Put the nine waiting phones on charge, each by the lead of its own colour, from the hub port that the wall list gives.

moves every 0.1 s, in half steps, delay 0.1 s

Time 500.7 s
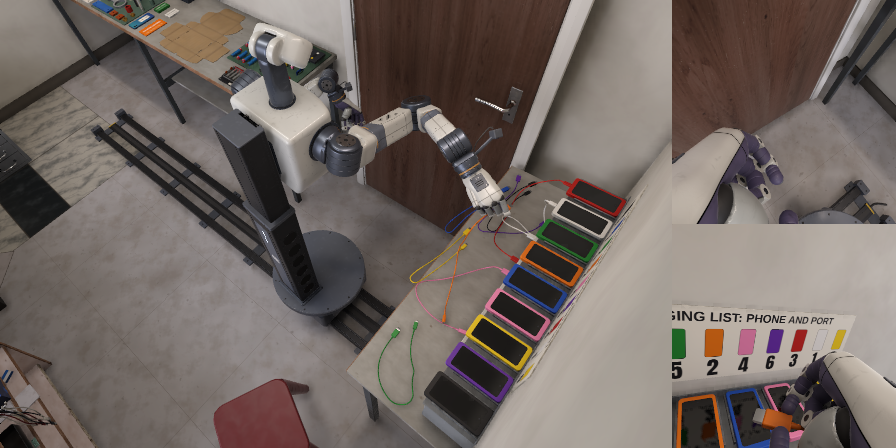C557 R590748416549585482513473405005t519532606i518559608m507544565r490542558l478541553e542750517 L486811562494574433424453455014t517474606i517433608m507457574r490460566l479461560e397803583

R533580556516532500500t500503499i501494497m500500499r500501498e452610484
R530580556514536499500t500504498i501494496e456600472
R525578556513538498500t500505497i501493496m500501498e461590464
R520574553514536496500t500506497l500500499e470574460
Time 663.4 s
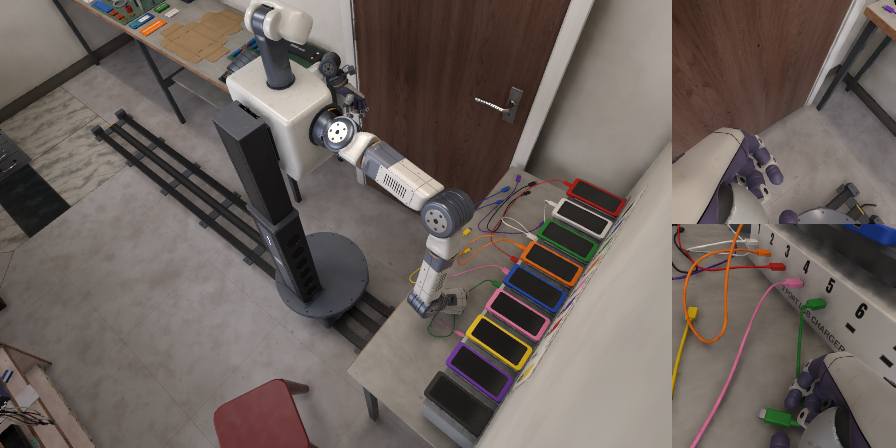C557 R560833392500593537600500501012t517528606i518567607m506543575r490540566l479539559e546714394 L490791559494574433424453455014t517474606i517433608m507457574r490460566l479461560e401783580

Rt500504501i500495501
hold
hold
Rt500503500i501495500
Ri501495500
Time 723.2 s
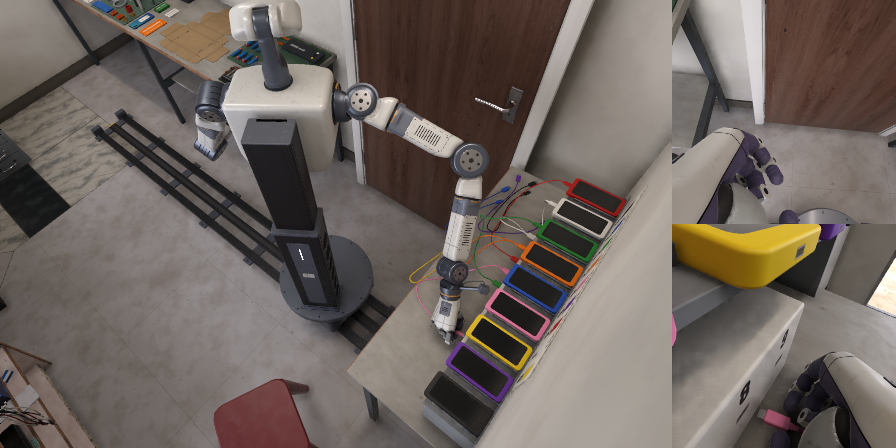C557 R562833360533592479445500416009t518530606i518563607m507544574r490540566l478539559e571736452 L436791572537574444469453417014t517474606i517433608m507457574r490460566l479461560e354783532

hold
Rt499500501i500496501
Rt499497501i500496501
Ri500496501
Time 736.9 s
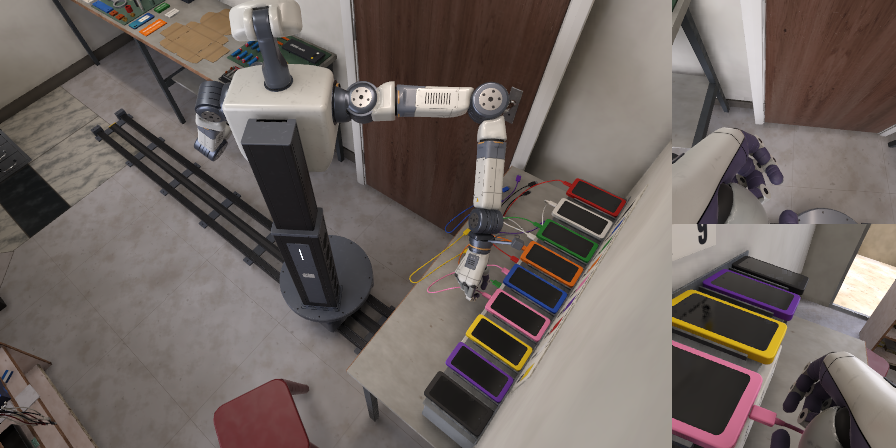C557 R576798378526593473433498426006t517531606i518562608m507543574r490540566l479539559e584710479 L436791572537574444469453417014t517474606i517433608m507457574r490460566l479461560e354783532

Rt500501500i500495500
Rt500502500i500495500
Rt500503500i501495500
Rt500504500i501495500
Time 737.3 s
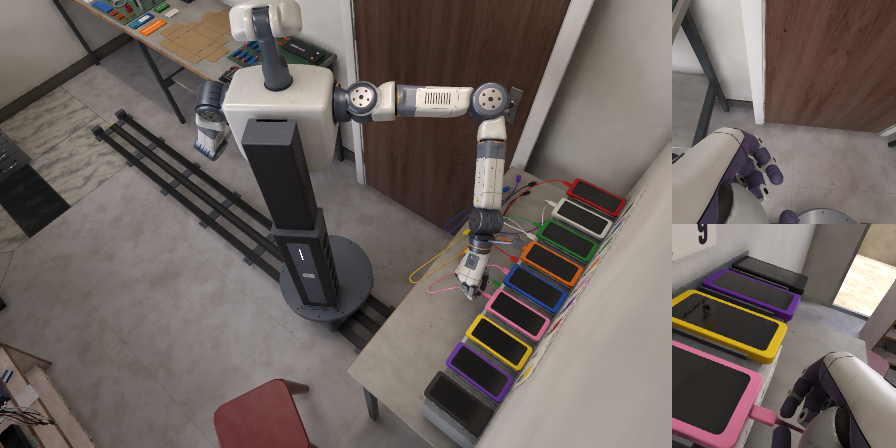C557 R576798378526593473433498426001t517534606i519556608m507543574r490540566l479539559e584710479 L436791572537574444469453417014t517474606i517433608m507457574r490460566l479461560e354783532

hold
Rt500503500
Rt500498500
Rt501510494i502489493m500500499r500501498l500501499
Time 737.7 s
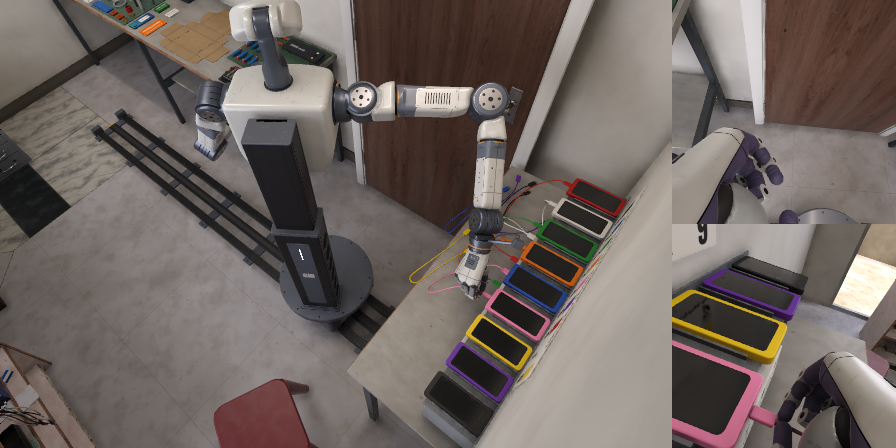C557 R576798378526593473433498426000t517537607i519552608m507543574r490540566l479539559e584710479 L436791572537574444469453417014t517474606i517433608m507457574r490460566l479461560e354783532

Rt503521485i504480483m500500497r500500497l500500498
Rt505529476i507474474l501500497
Rm500500497r500500497l501500497
Rt505530476i507473474m500500497r500500497
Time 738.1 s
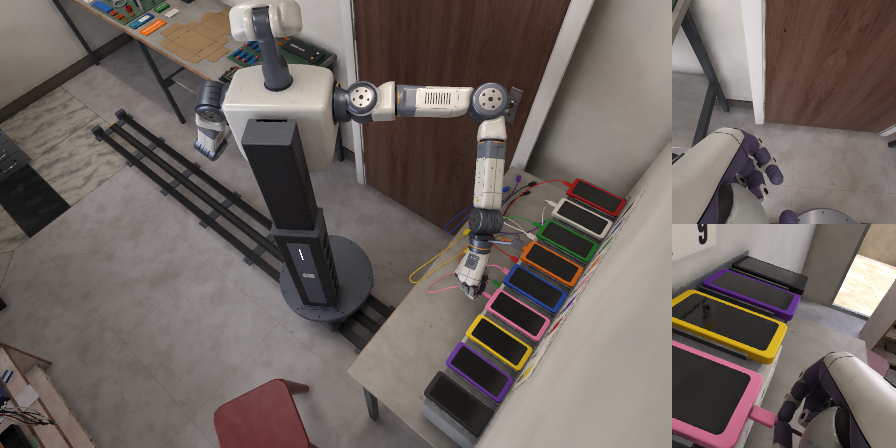C557 R576798378526593473433498426000t517537606i519551608m507543571r491540564l479539557e584710479 L436791572537574444469453417014t517474606i517433608m507457574r490460566l479461560e354783532

Ri507473473m500500497r500500497l500500498
Rt506530475i508472472m500500497r500500497l500500498
Rt505528477i507473474m500500497l500500498
Rt504525480i506475477m500500497r499500497l500501498
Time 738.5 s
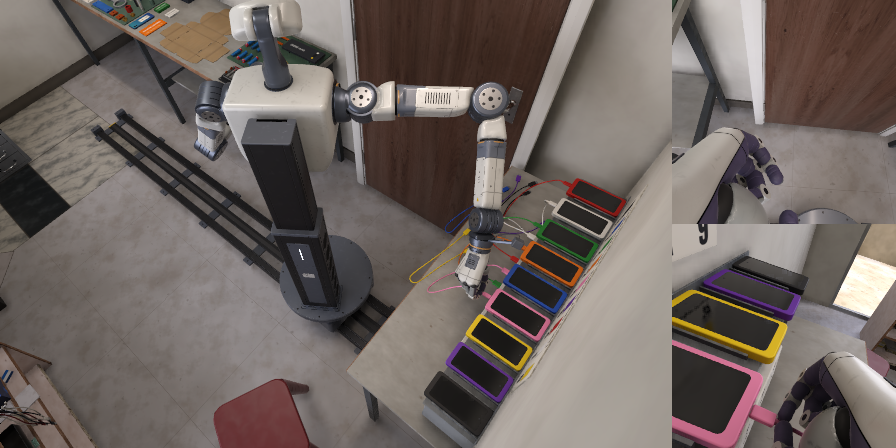C557 R576798378526593473433498426000t517538607i519552609m507543568r491540560l479539554e584710480 L436791572537574444469453417014t517474606i517433608m507457574r490460566l479461560e354783532

Rt505528477i507473474m500500497r499501497l500501498
Ri507473473
R501500498t504522484i505480482m500500501r500500501l500500501
Rt502506495i501498494m500500506r500500506l500500503
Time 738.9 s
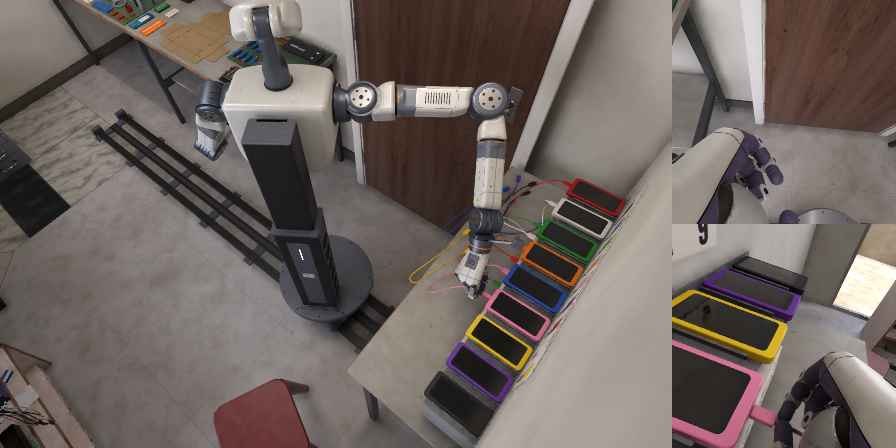C557 R576798378526593473433498426000t517538607i519552609m507543564r490540557l479540552e584710479 L436791572537574444469453417014t517474606i517433608m507457574r490460566l479461560e354783532

Rt500492499i498512498m499500509r500500505l500499507
Rt500489500i498514499r500500503
Rt500488502i498514501m500500505r500500502
Rt500495501i499505501r500500502
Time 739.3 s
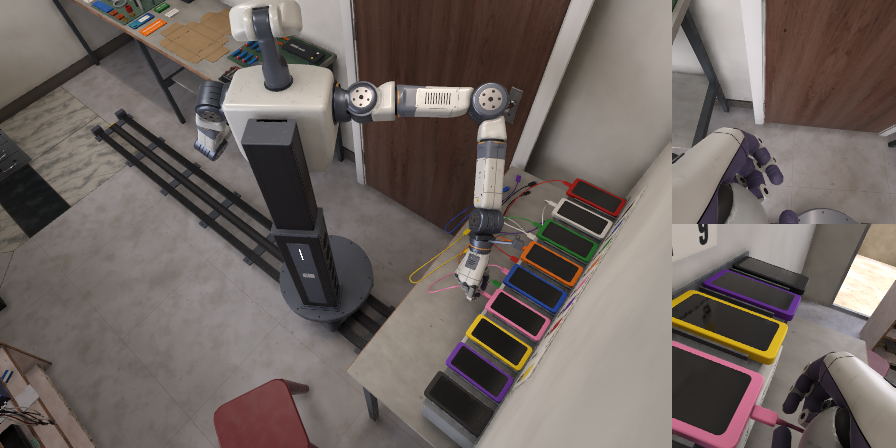C557 R576798378526593473433498426008t517530606i518564607m506543573r490540563l478539558e584710479 L437791572537574444469453417014t517474606i517433608m507457574r490460566l479461560e354783532

Rr500500502
Rt500501500r500500502
R500498500i500499500r500500502
hold
R500498500
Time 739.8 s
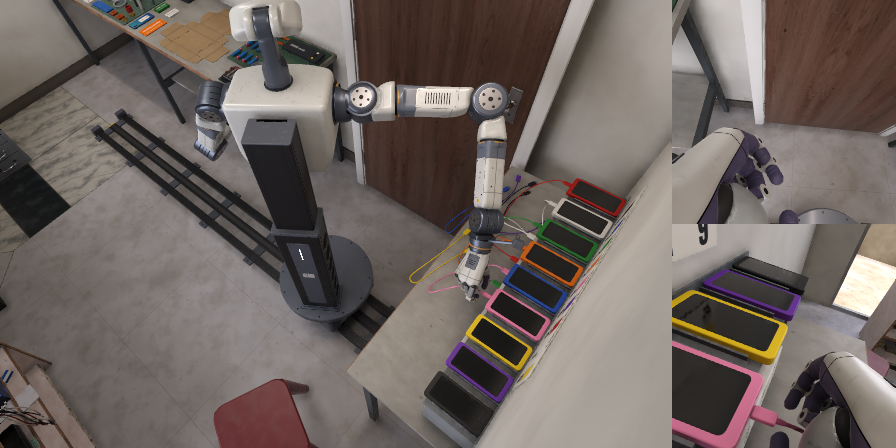C557 R576797378526593473433498426012t517528607i517566608m507543575r490540566l478539559e584710479 L436791572537574444469453417014t517474606i517433608m507457574r490460566l479461560e354783532

R500498500
R501498498
R504498498
R507500495500502500500
R508502493500504500500
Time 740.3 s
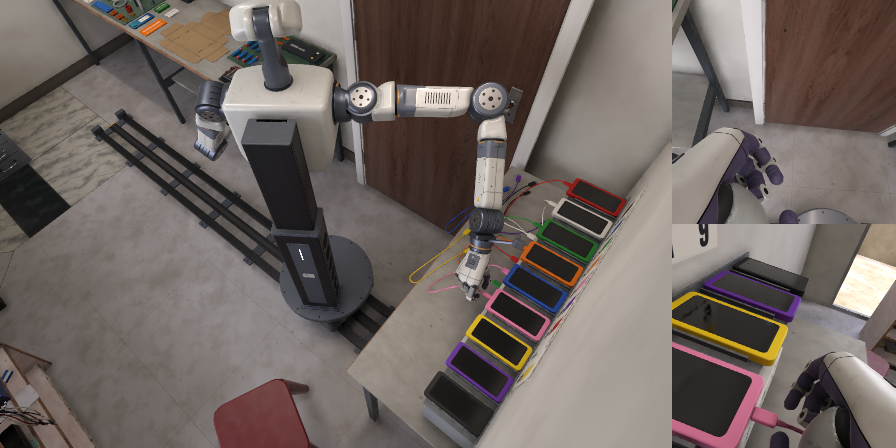C557 R577797378526593473432498426011t517528607i517566608m507543575r490540566l478539559e584710479 L436791572537574444469453417014t517474606i517433608m507457574r490460566l479461560e354783532

R509504492
R508506491
hold
R501502498
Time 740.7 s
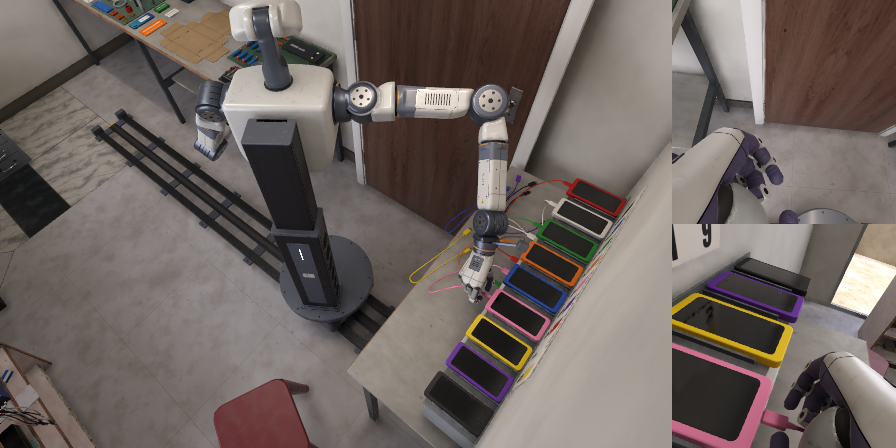C557 R579798376526593473431498427011t517528607i517566608m507543575r490540566l478539559e583711478 L436791572537574444469453417014t517474606i517433608m507457574r490460566l479461560e354783532

hold
hold
R502502501
R501504503
R501504503
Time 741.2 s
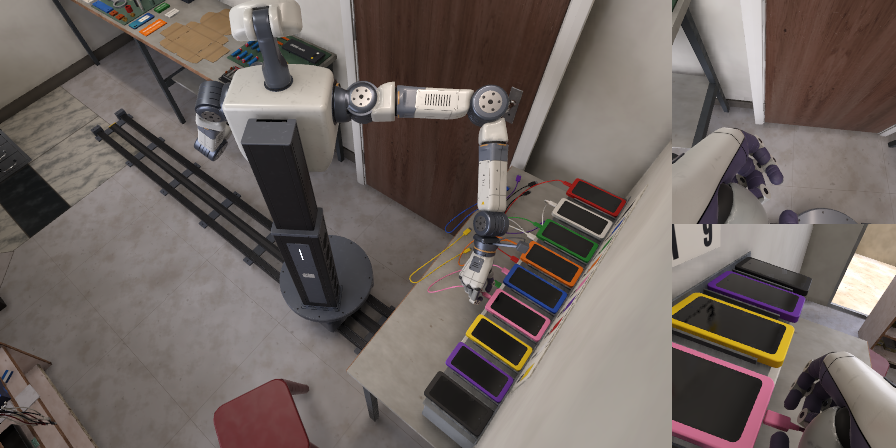C557 R579798376526593473431498427011t517528607i517566608m507543575r490540566l478539559e583711478 L436791572537574444469453417014t517474606i517433608m507457574r490460566l479461560e354783532

hold
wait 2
Rt500504500i500495500
hold
Rt500504500i500495500
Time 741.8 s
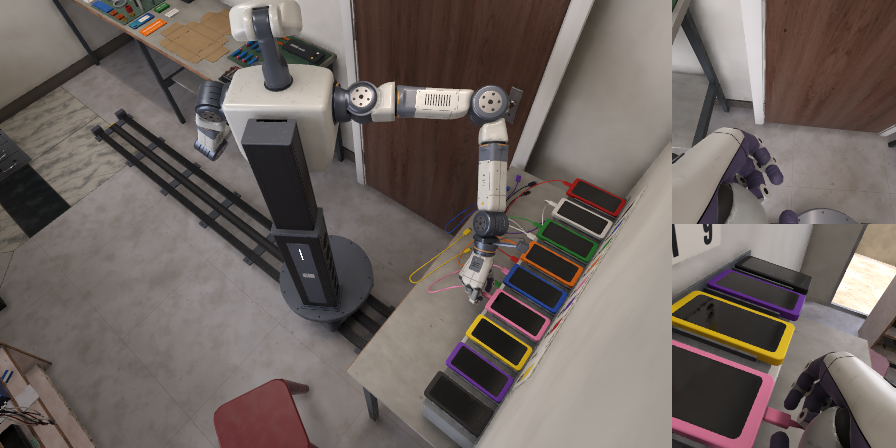C557 R579798376526593473431498427010t517529607i517565608m507543575r490540566l478539559e583711478 L436791572537574444469453417014t517474606i517433608m507457574r490460566l479461560e354783532

Ri501495500
Rt500502500i501495500
Rt500498500i501495500
Rt500499499i500499499
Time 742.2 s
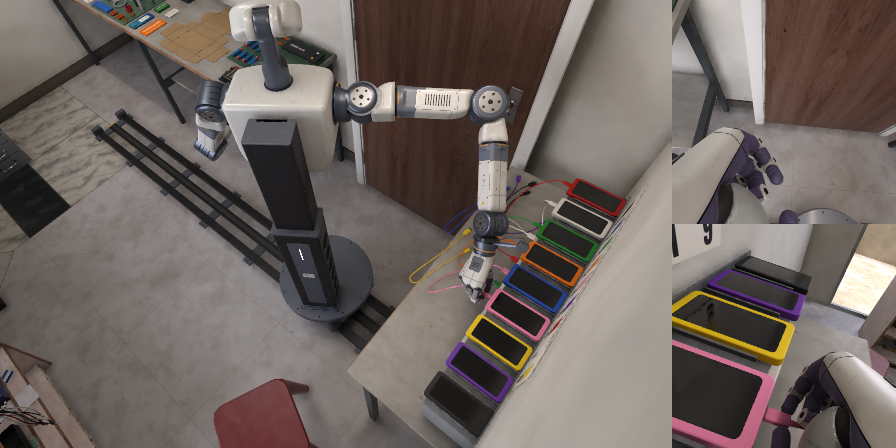C557 R579798376526593473431498427003t517533607i518559608m507543575r490540566l478539559e583711478 L436791572537574444469453417014t517474606i517433608m507457574r490460566l479461560e354783532

Rt500503498i500497498m500501498r500500499l501500499
Rt501506497i501495497m500500497r500500497l501500497
Rt501507497i501494497m500500497
Rt501507497i502493496m500500497r500500497
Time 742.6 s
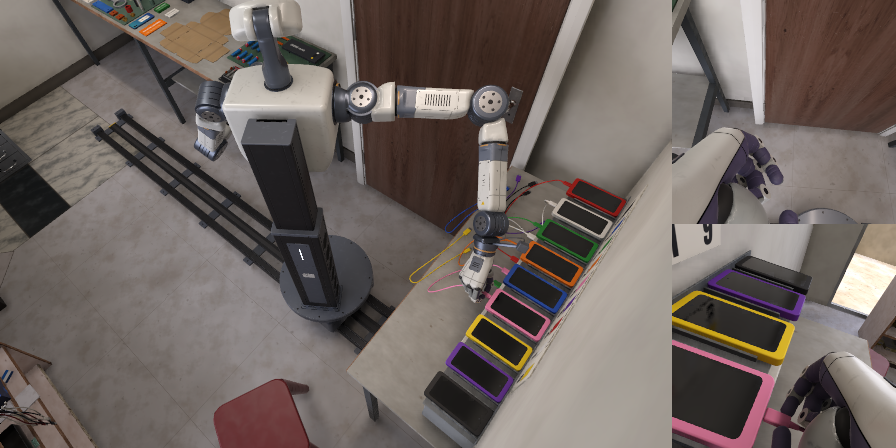C557 R579798376526593473431498427002t517533606i519557607m507544573r490540565l479539558e583711478 L436791572537574444469453417014t517474606i517433608m507457574r490460566l479461560e354783532

Rm500500497r500500497l501500498
Ri501492496m500500497l501501498
Rm500500497r500500497l500500498
Rm500500497r500500497l500500498
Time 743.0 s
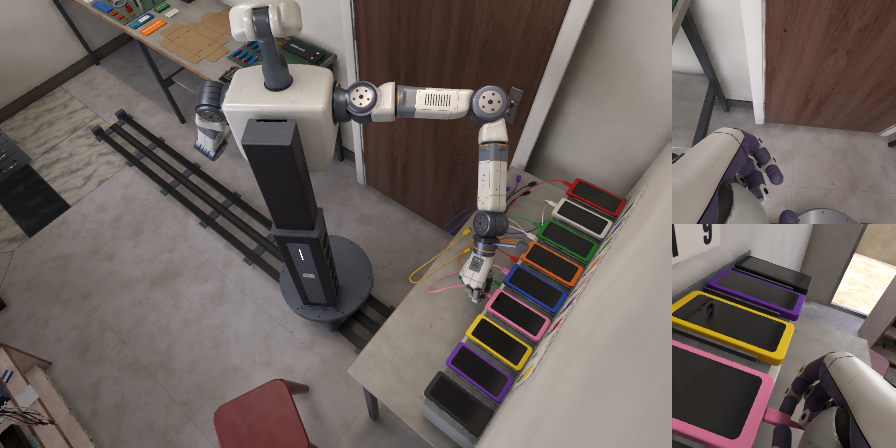C557 R579798376526593473431498427000t518534606i520556607m507543569r490540561l479540555e583711478 L436791572537574444469453417014t517474606i517433608m507457574r490460566l479461560e354783532

hold
Rm500500497r500501498l500501498
R501500498t502514493i503486492m500501498l500501499
R503500499502504501500t503524485i505478484r499502499
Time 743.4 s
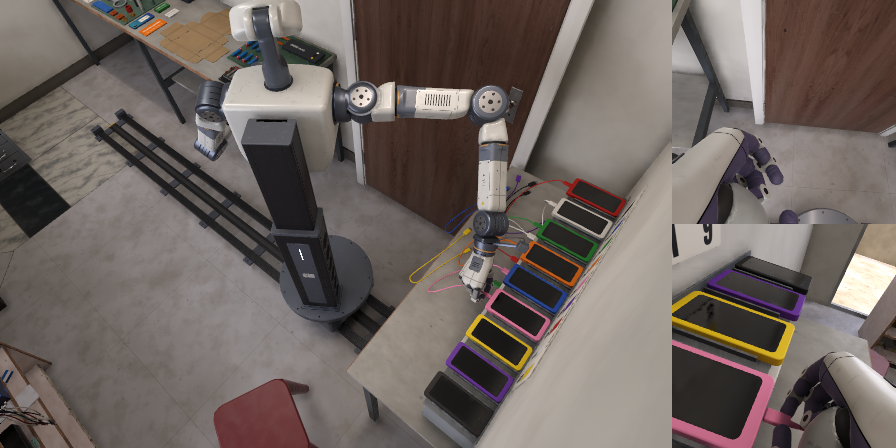C557 R579798376526593473431498427000t518534606i519556607m507544565r490540558l479540552e583711478 L436791572537574444469453417014t517474606i517433608m507457574r490460566l479461560e354783532

R505498499502506504500t504529479i506474478m500501499l500501499
R506496497502508504500r500501499
R507496495t505529478i507474478r500501499
R507498495500504500500m500500499r500501499
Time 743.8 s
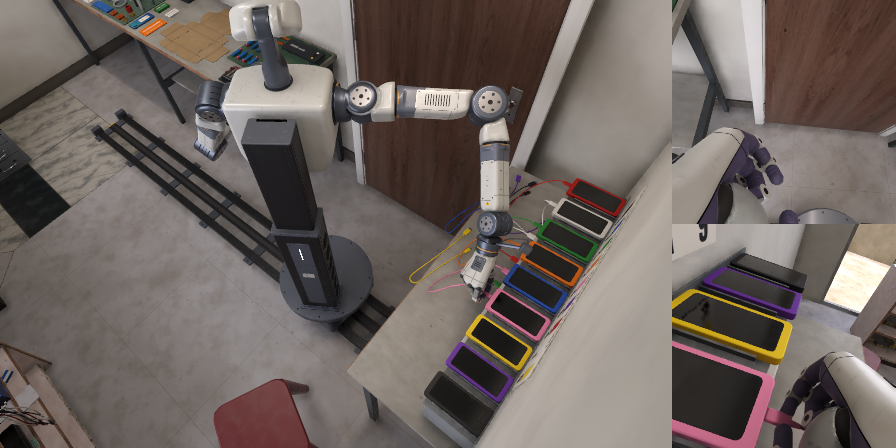C557 R579798376523594473428498430000t517536606i519556607m507545564r490542557l478541551e583712478 L436791572537574444469453417014t517474606i517433608m507457574r490460566l479461560e354783532

R508498493
R508498491
R508498491
hold
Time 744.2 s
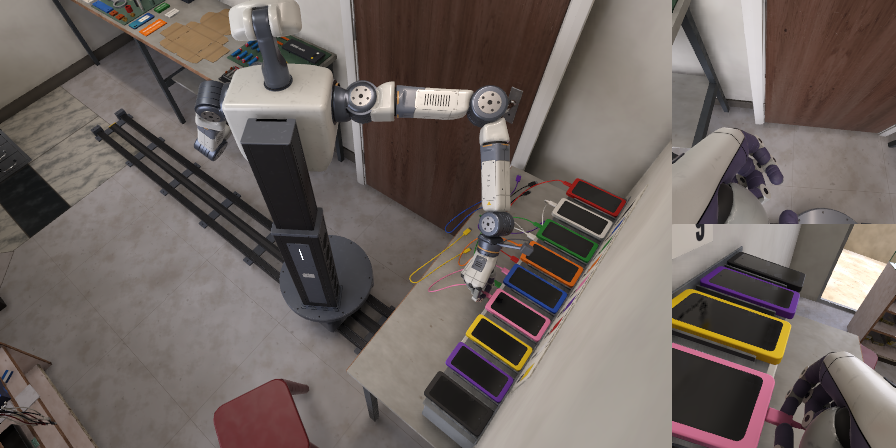C557 R580798376523594473427498431000t516536606i519556607m507545563r490542557l478541551e583712477 L436791572537574444469453417014t517474606i517433608m507457574r490460566l479461560e354783532

R509498492
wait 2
R509496489
hold
R511496488
R512496486
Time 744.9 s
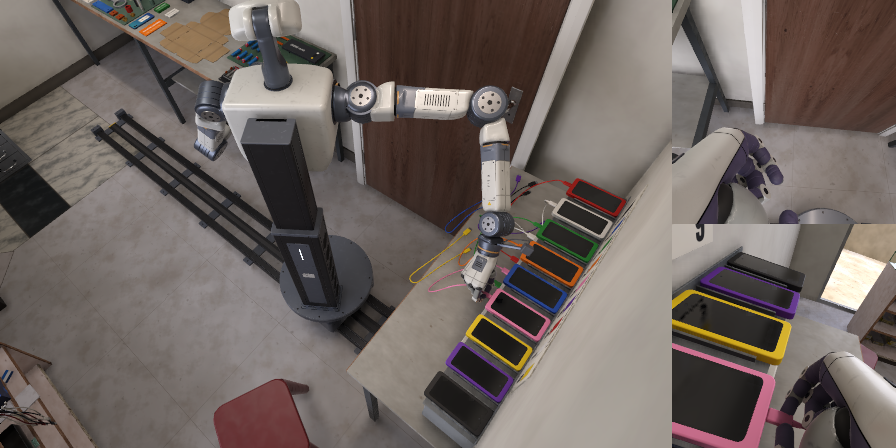C557 R580798376523594473427498432000t516536606i519556607m507545563r490542557l478541551e583712477 L436791572537574444469453417014t517474606i517433608m507457574r490460566l479461560e354783532

hold
hold
hold
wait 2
R513500489497498498500
